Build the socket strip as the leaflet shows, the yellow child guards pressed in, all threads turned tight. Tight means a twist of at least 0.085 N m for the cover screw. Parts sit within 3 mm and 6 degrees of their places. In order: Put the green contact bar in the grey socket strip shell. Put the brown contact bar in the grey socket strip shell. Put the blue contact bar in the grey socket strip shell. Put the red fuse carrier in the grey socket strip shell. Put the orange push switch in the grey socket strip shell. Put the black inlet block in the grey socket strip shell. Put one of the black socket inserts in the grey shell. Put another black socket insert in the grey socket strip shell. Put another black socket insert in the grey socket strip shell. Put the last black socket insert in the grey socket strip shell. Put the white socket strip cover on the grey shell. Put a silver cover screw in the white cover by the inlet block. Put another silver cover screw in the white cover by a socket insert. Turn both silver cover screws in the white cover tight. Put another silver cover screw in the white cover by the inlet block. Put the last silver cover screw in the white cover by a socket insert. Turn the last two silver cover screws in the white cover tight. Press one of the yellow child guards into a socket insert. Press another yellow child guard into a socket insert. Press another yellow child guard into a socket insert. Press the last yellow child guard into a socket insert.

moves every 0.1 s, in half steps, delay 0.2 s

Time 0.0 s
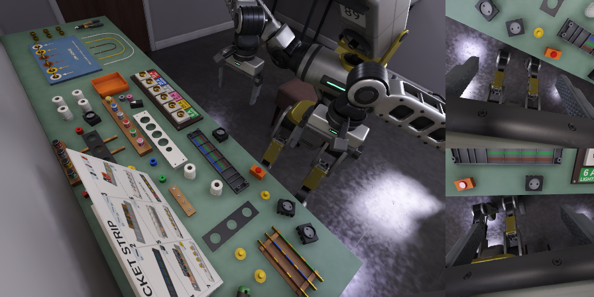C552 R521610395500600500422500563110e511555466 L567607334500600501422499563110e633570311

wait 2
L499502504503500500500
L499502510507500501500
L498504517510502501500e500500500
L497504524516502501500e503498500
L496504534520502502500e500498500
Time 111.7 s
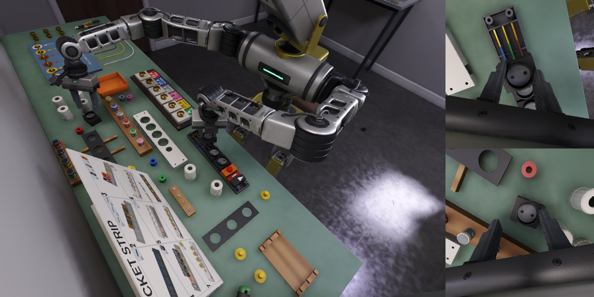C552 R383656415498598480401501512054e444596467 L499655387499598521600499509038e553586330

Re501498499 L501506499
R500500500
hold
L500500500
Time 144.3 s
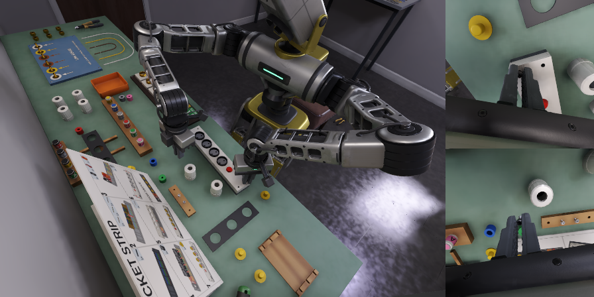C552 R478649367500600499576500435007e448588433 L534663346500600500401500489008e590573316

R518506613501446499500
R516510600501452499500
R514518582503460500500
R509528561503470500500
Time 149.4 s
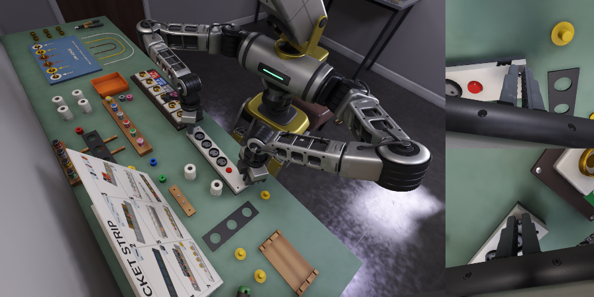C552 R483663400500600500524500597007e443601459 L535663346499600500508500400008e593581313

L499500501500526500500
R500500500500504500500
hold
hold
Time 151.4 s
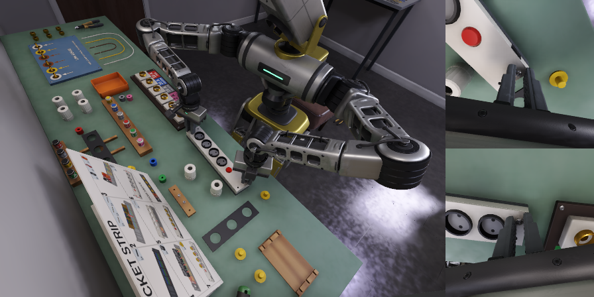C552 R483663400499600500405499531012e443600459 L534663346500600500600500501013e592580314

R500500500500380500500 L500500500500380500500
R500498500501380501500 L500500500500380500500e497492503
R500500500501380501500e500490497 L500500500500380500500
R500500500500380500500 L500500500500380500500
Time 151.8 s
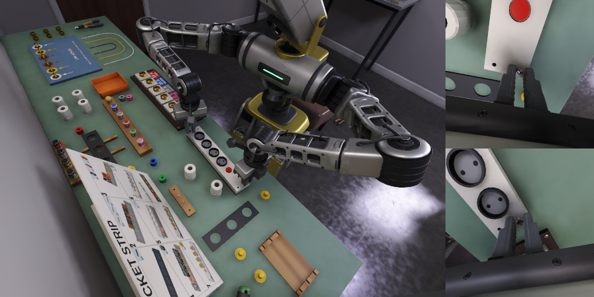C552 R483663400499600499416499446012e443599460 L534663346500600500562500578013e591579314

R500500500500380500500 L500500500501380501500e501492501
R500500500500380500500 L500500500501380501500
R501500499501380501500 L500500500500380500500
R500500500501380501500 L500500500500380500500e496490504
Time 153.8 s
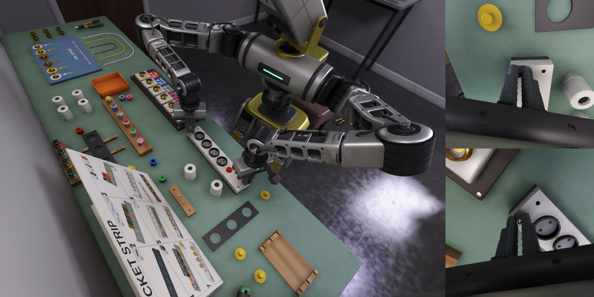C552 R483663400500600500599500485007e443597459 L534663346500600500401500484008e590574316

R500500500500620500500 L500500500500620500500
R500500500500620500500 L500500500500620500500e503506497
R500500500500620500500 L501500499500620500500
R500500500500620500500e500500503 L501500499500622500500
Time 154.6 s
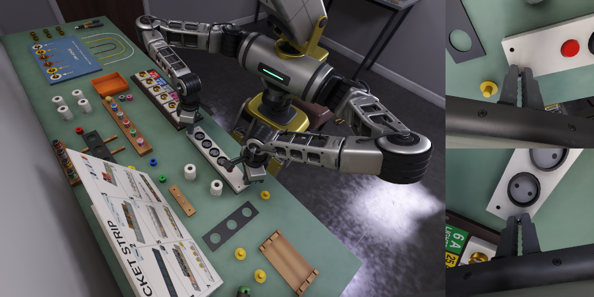C552 R483663400500600500464500407007e443598459 L534663347500600501505499600008e591578314

R499500501500620500500 L501500496499620499500e501504499
R499500501500620500500 L501500496497620500500
R499500501500620500500e500500500 L501500496497620500500e500502500
R499500501500622500500 L501500496499620499500
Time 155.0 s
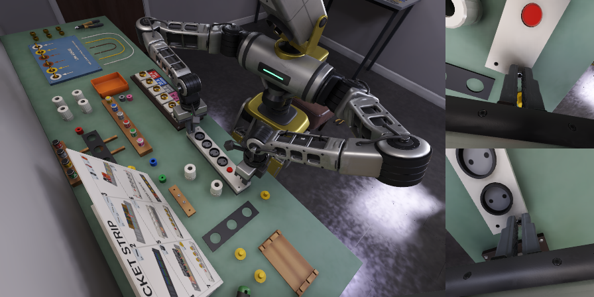C552 R483664400500600499405500469007e443600459 L534663347500600501581500559008e592579314

R499500501500622500500 L501500496499620499500
R497500503500620500500 L501500496499620501500e503504500
R497500503500620500500e500500500 L501500496499620501500
R497500503500620500500 L500500497499620501500
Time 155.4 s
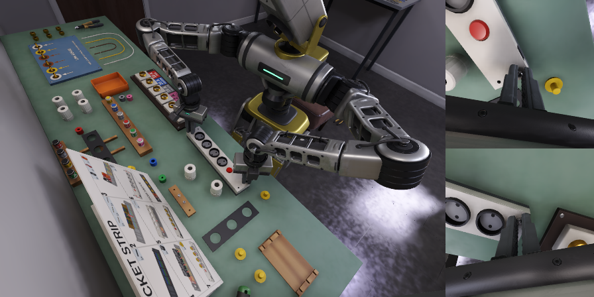C552 R483664400499600499416500555007e443601459 L534663347500600501597500474008e592580313

R497500503500620500500 L500500497497620500500e501502499
R497500503500620500500 L500500497497620500500
R499500501500622500500 L500500500500620500500e497502500
R499500501500622500500 L501500499500620500500
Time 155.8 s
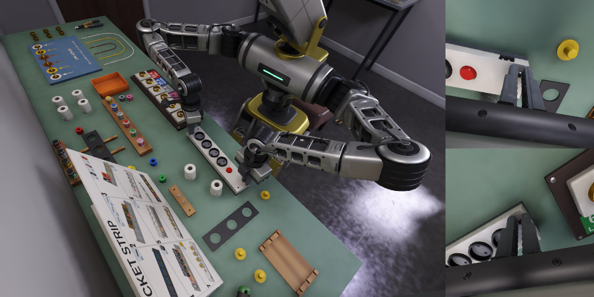C552 R483664400499600500489500599007e443601459 L534664346499600500540500409008e593581313

R499500501500612500500 L500500500500612500500
R499500501500570500500 L500500500500572500500
R499500501500526500500
hold
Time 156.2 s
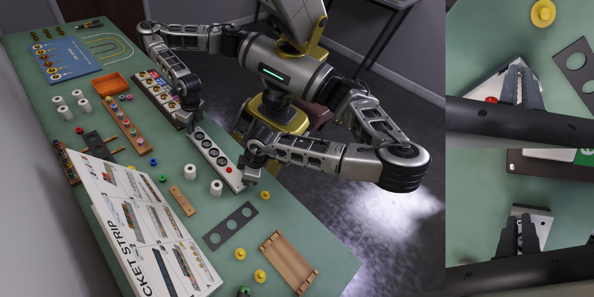C552 R483664400500600500560500580007e443602460 L534664346499600501468500405008e593583313

hold
R499500501500500500510 L501500501500500500510
R499500501500500500505 L501500501500500500505
R500500500500490500500 L500500500500492500500
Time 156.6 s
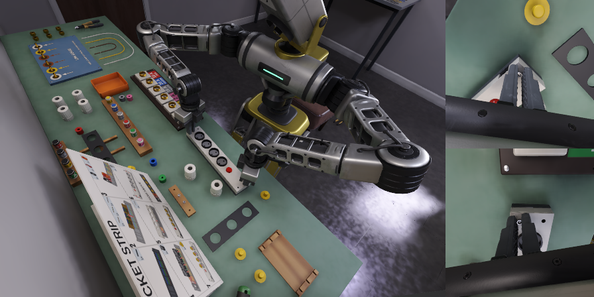C552 R483664400500600500562500579018e443602460 L535664346499600501466500406018e593583313

R501500499500450500500e500492497 L499500499500450500500e493490504
R500500500500406500500 L500500500500406500500
R500500500501384501500 L500500500500384500500
R500500500501380501500 L500500500500380500500e500496500
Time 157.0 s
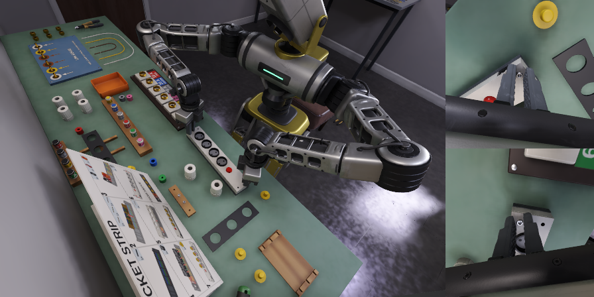C552 R483664400500600500530500595012e443601460 L534664346499600500501500400013e593581313

R500500500500380500500 L499500499500380500500
R500500500500382500500e500490500 L500500500500380500500e499492501
R500500500501382501500 L500500500500380500500
R500500500501380501500 L500500500500380500500e499490501
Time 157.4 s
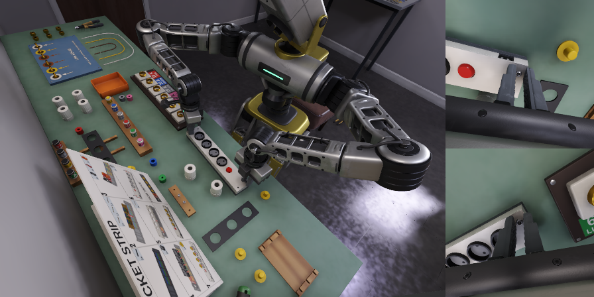C552 R483664400499600500446500584012e443601460 L534664346499600500578500438013e592581313

R500500500501380499500 L500500500500380500500
R500500500501380499500 L500500500500380500500
R500500500501380501500e500492500 L500500500501380499500e500494500
R500500500500380503500 L500500500500380500500
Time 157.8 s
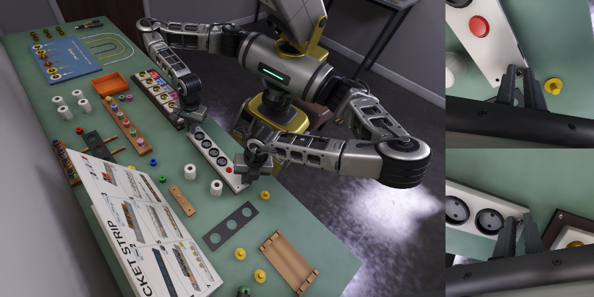C552 R483664400500600500401500511012e443600460 L534664346500600500598500521013e592580314

R501500499500380500500 L500500500500380500500e497490503
R500500500500380500500 L501500501500380500500
R500498500500382500500 L500500500500380500500
R500500500501380501500e500492500 L500500500500380500500e499492501
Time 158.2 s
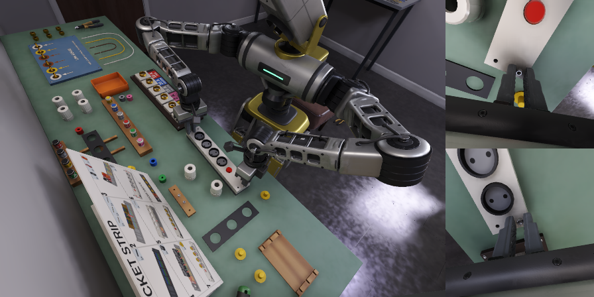C552 R483664400500600499429499430012e443599460 L535664346500600500545500589013e591578314

R500500500501380501500 L500500500501380501500
R500500500500380500500 L500498500501380501500e499490504
R500500500500380500500 L500500500500378500500
R500500500500380500500 L500500500500378500500
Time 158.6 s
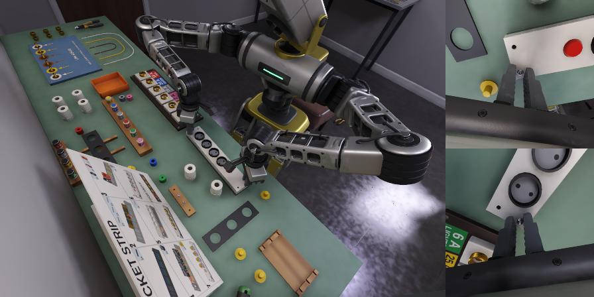C552 R483664400500600499509499400012e443598459 L535664346500600500459499591013e591577315

R500500500500382500500e500492497 L500500500500380500500e497490503
R500500500500382500500 L500500500500380500500
R500500500500380500500 L500500500500380500500e496488504
R500500500500380500500 L500500500500380500500
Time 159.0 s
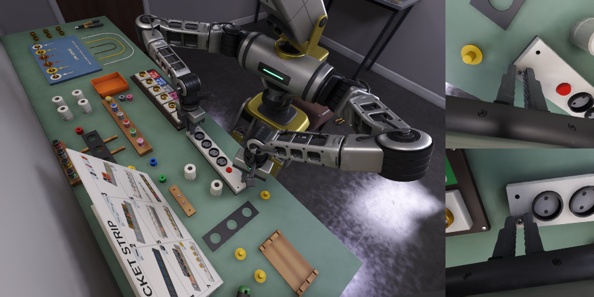C552 R483664400500600500583499444012e443597459 L534664346500600500403500525013e590575315

R500500500500380500500 L501500499500380500500e497488506
R500500500501388501487 L501500499500388500487
R500500500500430500500 L500500500500430500500
R500498500500474500500 L500500500500474500500
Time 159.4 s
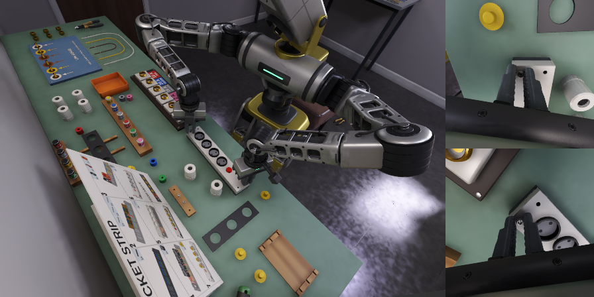C552 R483664400500600500596500527008e443597459 L534664346500600500418500442008e590573316

Re499492501
R500498500500508500500 L500500500500508500500
R500498500500550500500 L500500500500550500500
R500500500500594500500 L500500500500594500500
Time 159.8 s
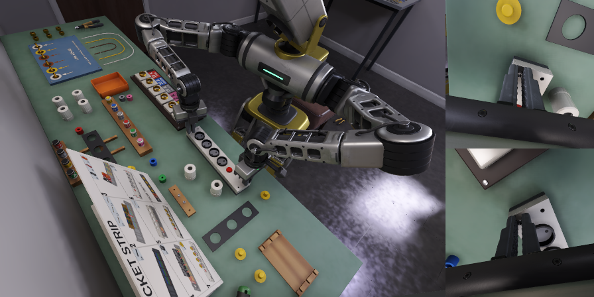C552 R483664400500600500593500536008e443596459 L535664346500600500424500435008e589573316

R500500500499616501500 L500500500500616500500e503508497
R500500500499618501500e499500504 L500500500500620500500
R500500500500620500500 L501500501500620500500
R499500499500620500500 L501500501500620500500
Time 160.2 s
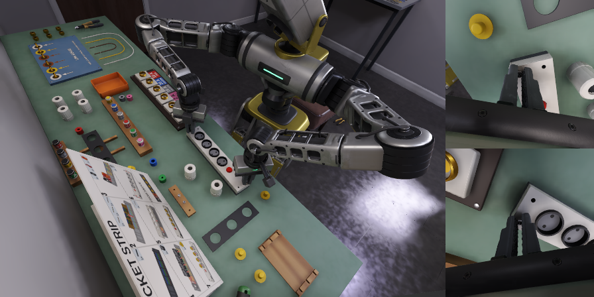C552 R483664400500600500592500461008e443597459 L534664346500600500400500507008e590575315

R499500499500620500500e500500503 L500500500500620500500e503506497
R499498501500620500500 L501500499500620500500
R499498501500620500500 L501500499499620499500
R499500501500620500500 L501500499499620499500e501506499
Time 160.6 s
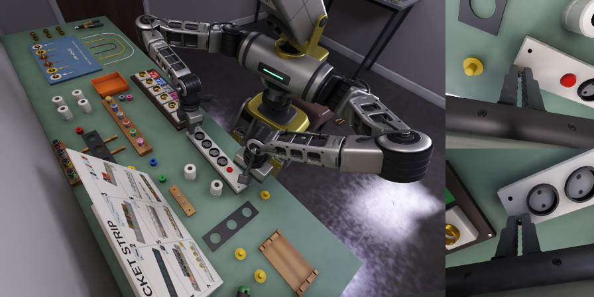C552 R483664400500600500527500404008e443598459 L534664347499600501442499582008e591577315

R499500501500620500500e499502501 L503500497499620499500
R499498501500620500500 L503500497499620499500
R499500501500620500500 L503500497499620499500
R497500503500620500500e500502500 L503500497499620499500e504506498
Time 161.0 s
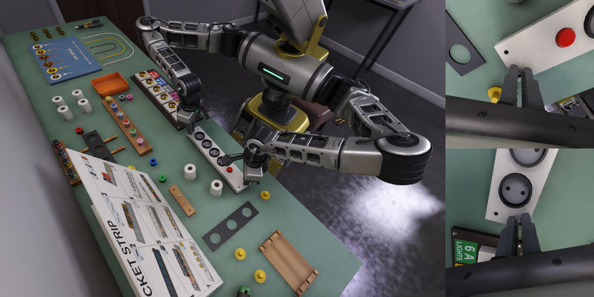C552 R483664400500600499443499418008e443599459 L534664347500600501527499596008e591578314

R497498503500620500500 L501500496497620500500
R497498503501620501500 L501500496497620500500e503502500
R497500503500620500500 L503500497499620499500
R497500503500620500500e500500500 L503500497499620499500
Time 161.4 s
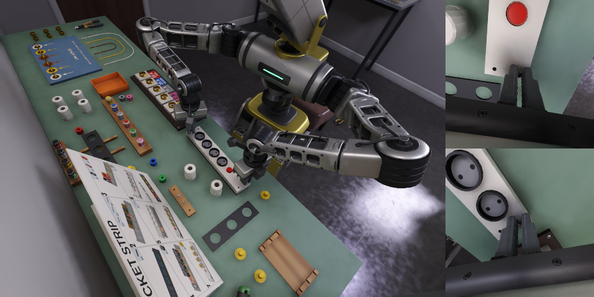C552 R483664400499600500400499492008e443600459 L534664347499600500592500539008e592580314

R497500503501620501500 L503500497499620499500e506502497
R497500503500620500500 L501500496500620500500
R497500503500620500500 L501500496500620500500e504502498
R499500501501620501500 L501500499500620500500
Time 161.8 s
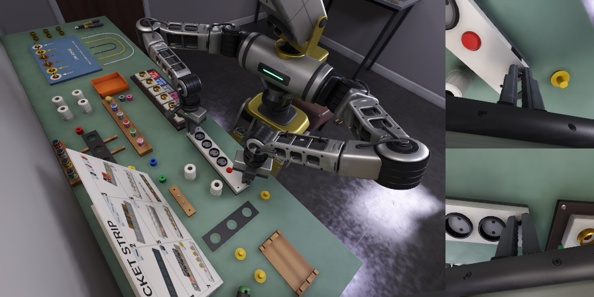C552 R483664400500600500431500572008e443600459 L534664347500600500588500453008e592581313

R499500501501620501500 L501500499500620500500
R499500501500620500500 L500500500500620500500e500502500
R499500501500622500500 L500500500500622500500
R499500501501612501500e499498499 L500500500500614500500
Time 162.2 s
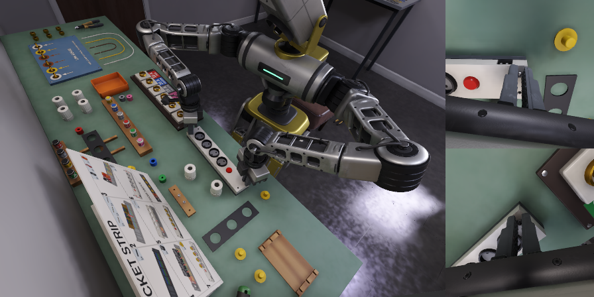C552 R483664400500600500512500599008e443602460 L534664346500600500520500402008e592582313

R500500500500570500500 L500500500500572500500
R500500500500526500500
hold
hold
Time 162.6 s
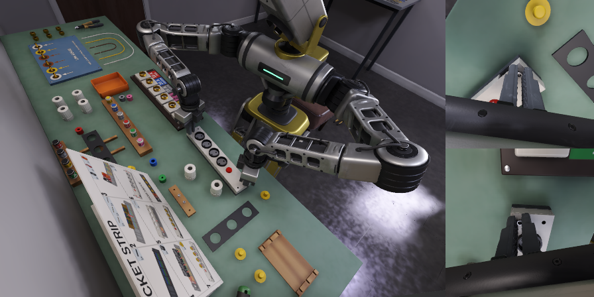C552 R483664400500600500561500579008e443602460 L534664346500600500466500406008e593582313

R500500500500500500510 L501500501500500500510
R500500500500500500505 L501500501500500500505
hold
hold
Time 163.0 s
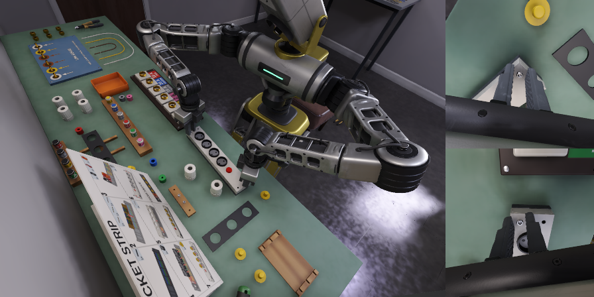C552 R483664400500600500561500579012e443602460 L535664346500600500466500406013e593582313

R500500500501492501500 L499500499500492500500
R500500500501452501500 L499500499500452500500e499494501
R500500500500408500500 L500500500500408500500
R500500500500388500500 L500500500500388500500
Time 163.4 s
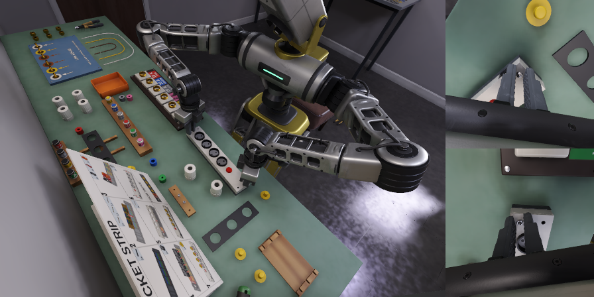C552 R483664400499600501549500587013e443602459 L534664346500600500480500402013e592582313

R500500500500384500500 L500500500500384500500e499494501
R500500500500382500500 L500500500500382500500
R500500500500382500500e500490500 L500500500500382500500
R500500500501384501500 L500500500500382500500
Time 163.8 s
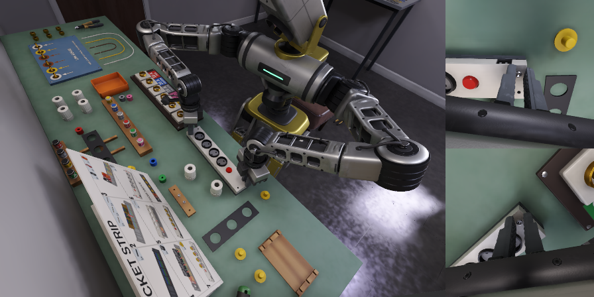C552 R483664400499600500467500595013e443602460 L534664346500600500561500420013e592581313

R500500500501384501500 L500500500500382500500e497492503
R500500500501384501500 L500500500500382500500
R500500500500382500500 L501500501500382500500
R500500500500382500500e500492500 L500500500500384500500e499494501
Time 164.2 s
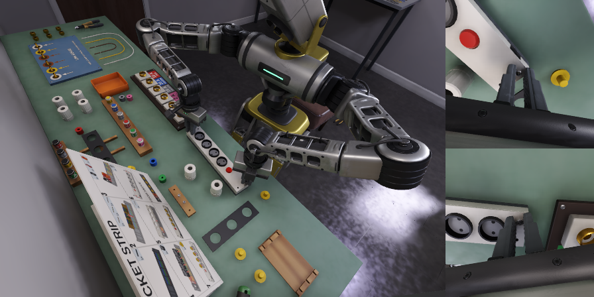C552 R483664400499600500407499537013e443600459 L534664346500600500600500495013e592580314

R500500500501384501500 L500500500500384500500
R500500500501384501500 L500500500500382500500
R500500500500382500500 L500500500500382500500e494494503
R500500500500382500500 L500500500500382500500
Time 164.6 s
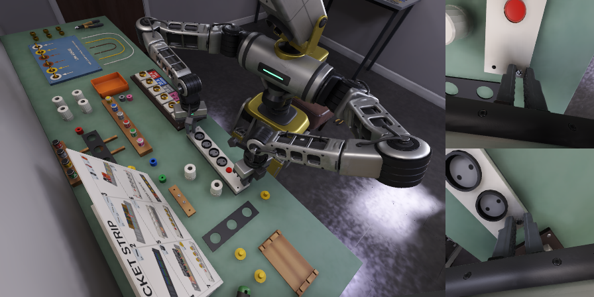C552 R483664400499600499412499453013e443599459 L534664346500600500568500573013e592580314

R500500500501384501500e500490497 L500500500500382500500e497490503
R500500500501384501500 L500500500500382500500
R500500500500382500500 L500500500500382500500
R500500500500382500500 L500500500500382500500e499492501
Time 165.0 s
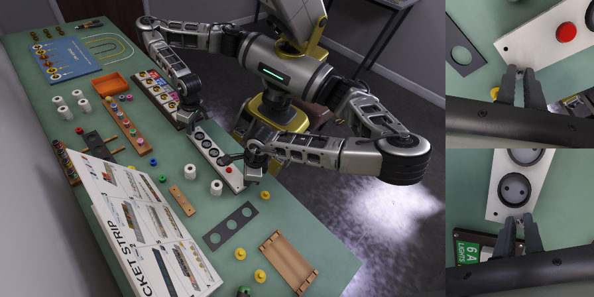C552 R483664400500600500479500402013e443598459 L534664346500600500488500599013e591578314

R500500500500384500500 L500500500501384501500
R499500499500384500500 L500500500501384501500e499490504
R500500500500384500500e500494500 L500500500500382500500
R500500500500382500500 L500500500500382500500
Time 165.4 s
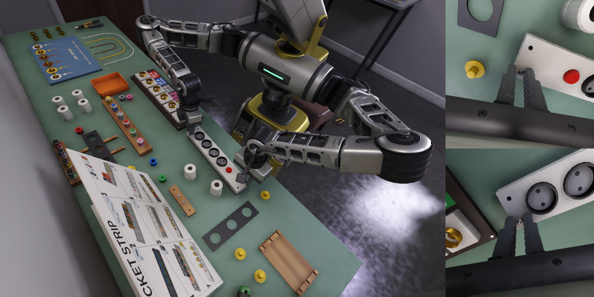C552 R483664400500600500561499421013e443598459 L534664346500600501416499555013e591576315

R500500500500382500500 L500500500500382500500
R500500500501384501500e500492497 L500500500500382500500e497490503
R500500500501392501487 L501500499500390500487
R500500500500430500500 L500500500500432500500
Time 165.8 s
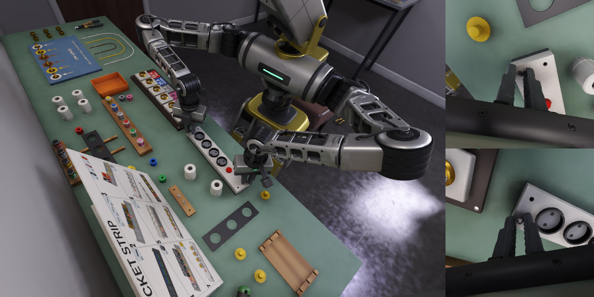C552 R483664400500600500600500495013e443596459 L534664346500600500404500471013e590575316

L501500501500474500500
R500500500500496500500 L500500500
R501500501500508500500 L500500500500508500500
R500500500500548500500 L500500500500550500500e500500500
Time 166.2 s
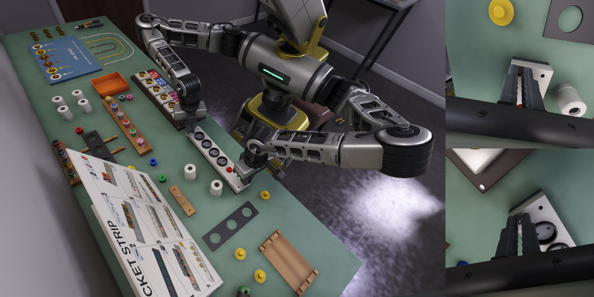C552 R483664400500600500597500526007e443596459 L534664346500600500418500443008e590574316

R500500500500592500500 L500500500500592500500
R500500500500614500500 L500500500500614500500
R500500500499616499500e500500503 L500500500500618500500e503508497
R500500500499616499500 L500500500500618500500
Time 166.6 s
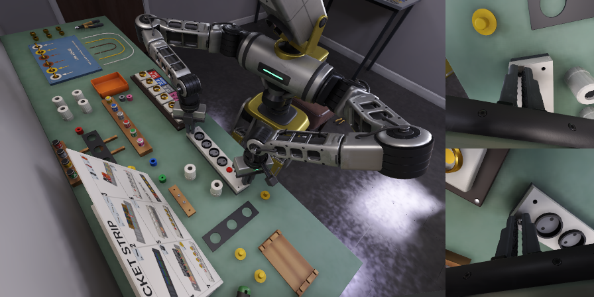C552 R483664400500600500595500470007e443597459 L534664346500600500400500496008e590575315

R500500500500618500500 L503500500500618500500
R500500500500618500500 L503500500499618499500e503504497
R500500500500616500500 L501500499499616499500
R499500501500616500500 L501500499499616499500
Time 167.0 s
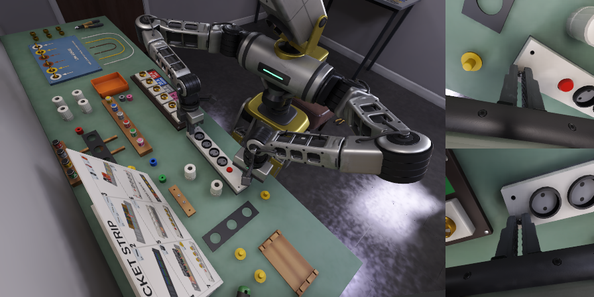C552 R483664400500600499539499408007e443598459 L534664346500600501433499574008e591577315

R499500501500618500500e500500500 L501500499499618499500e501504499
R499500501500618500500 L503500497499618499500
R499500501500618500500 L503500497500618500500e503502500
R499500501500618500500 L503500497500618500500
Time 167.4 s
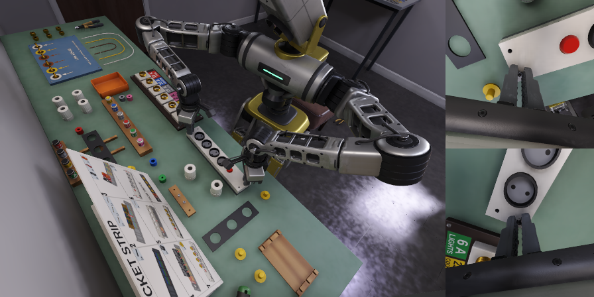C552 R483664400500600499455499410007e443598459 L534664347500600500513500599008e591578314

R499500501499618501500 L501500496497618500500
R499500501499618501500e500500500 L501500496497618500500e501504499
R499502501500618500500 L501500496499618499500
R499502501500618500500 L501500496499618499500e501502499
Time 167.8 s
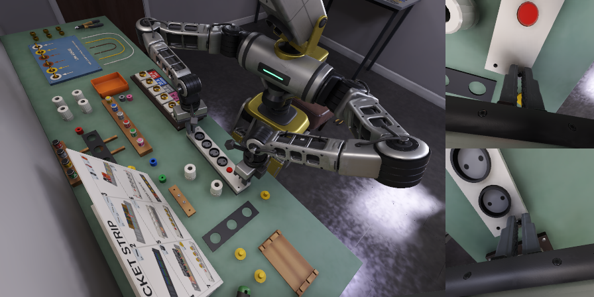C552 R483664400499600500403499476007e443600459 L534664347500600500584500554008e591580314

R499502501499618501500 L501500496500616500500
R499502501499618501500 L501500496500618500500e504502498
R499502501500618500500 L501500496499618501500
R499502501500618500500e501504499 L500500497499618501500
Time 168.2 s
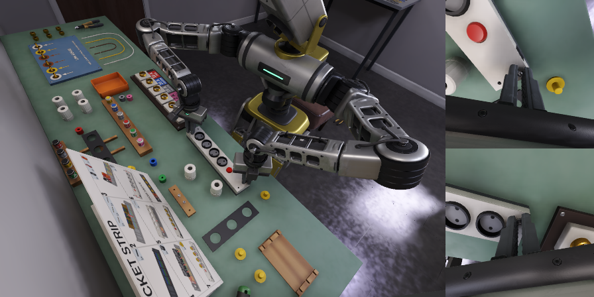C552 R483664400500600500419500559007e443601459 L534664347500600501595500470008e592581313

R499502501500618500500 L501500499500618500500
R499502501501618501500 L501500499500618500500e504502498
R499502501501618501500 L501502499500618500500
R499502501500618500500e500502503 L500502500500618500500e501500499
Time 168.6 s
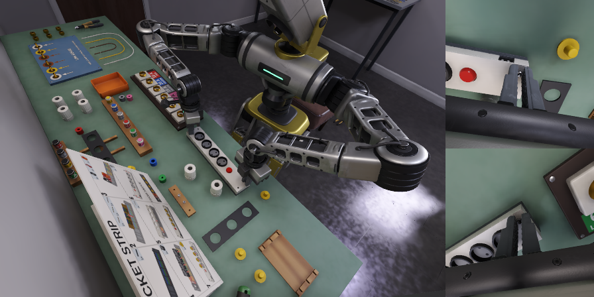C552 R483664400500600500493500600007e443602459 L534664346500600500539500408008e592582313

R499502501500610500500 L500502500500610500500
R499502501500568500500 L500502500500570500500
R499502501500526500500 L500502500500526500500
hold
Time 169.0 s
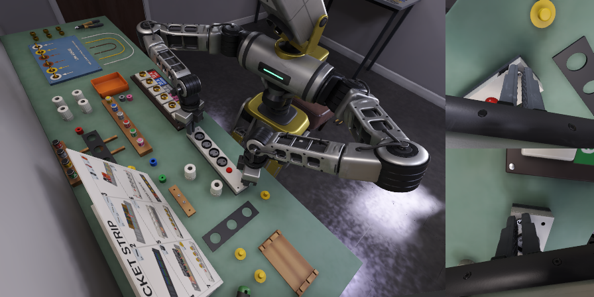C552 R483664400500600500560500580007e443602460 L534664346500600500468500405008e592582313

hold
R500500500500500500500
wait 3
R500500500500498500510 L500502503500500500510
R500500500500500500505 L500502503500500500505
